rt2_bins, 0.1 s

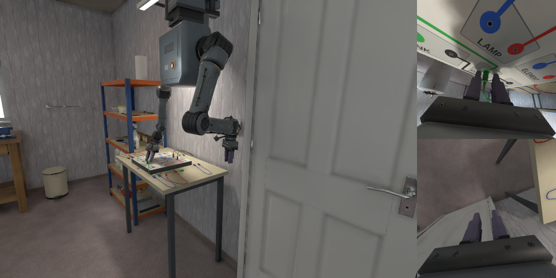R 218 -119 989, -4 3 -100, 4 100 3, 25. L -78 507 863, -45 -40 -79, 66 -75 0, 25. Base. Camera -493 -1053 1355, 51 84 -20, 85 -52 2

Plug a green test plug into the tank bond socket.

0 128 128 128 128 128 128 186 132 131 144 128 128 128 187 128 128 128
